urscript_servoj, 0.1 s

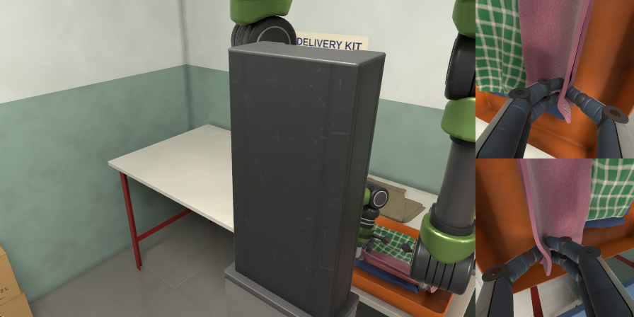R joints -10 -7 86 3 -98 10, 414 -167 874, 35 0 -94, 94 -1 35, 0, tips 0 -21 144, 12 -5 143, -12 -4 144. L joints -30 1 79 9 -96 29, 417 36 874, 36 0 -93, -93 1 -36, 0, tips 0 21 143, 12 5 143, -12 5 144. Torso joints 843. Base. Camera -597 -294 1704, 68 60 -43, 65 -76 -2
servoj([-0.1666, -0.1156, 1.5035, 0.0611, -1.7191, 0.1770]) # right
rq_move(255) # right
set_thumb([0.000, -0.021, 0.144]) # right
set_index([0.012, -0.005, 0.143]) # right
set_middle([-0.012, -0.004, 0.144]) # right
servoj([-0.5218, 0.0098, 1.3708, 0.1594, -1.6708, 0.5035]) # left
rq_move(255) # left
set_thumb([0.000, 0.021, 0.143]) # left
set_index([0.012, 0.005, 0.143]) # left
set_middle([-0.012, 0.005, 0.144]) # left
set_torso([0.843])
set_base([0.000, 0.000, 0.0000])

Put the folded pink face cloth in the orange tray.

servoj([-0.1699, -0.1058, 1.4768, 0.0598, -1.7158, 0.1803]) # right
set_thumb([0.000, 0.002, 0.134]) # right
set_index([0.012, -0.019, 0.135]) # right
set_middle([-0.012, -0.020, 0.135]) # right
servoj([-0.5189, 0.0163, 1.3506, 0.1656, -1.6710, 0.4974]) # left
set_thumb([0.000, 0.001, 0.135]) # left
set_index([0.012, 0.019, 0.135]) # left
set_middle([-0.012, 0.020, 0.135]) # left
